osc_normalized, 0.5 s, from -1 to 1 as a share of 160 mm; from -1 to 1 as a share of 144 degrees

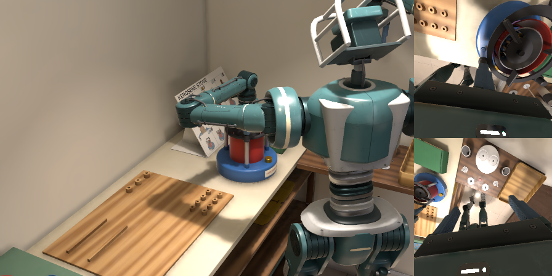R 524 -242 517, 0 0 -100, 0 -100 0, 110. L 438 239 220, -1 0 -100, 81 -58 -1, 0. Base. Camera -1281 575 1101, 88 -9 -46, -12 -99 -3

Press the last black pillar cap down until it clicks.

[0.000, 0.000, 0.000, 0.000, 0.000, 0.000, -1.00, -0.021, -0.020, 0.179, 0.000, 0.000, 0.000, 0.27, 0.000, 0.000, 0.000]
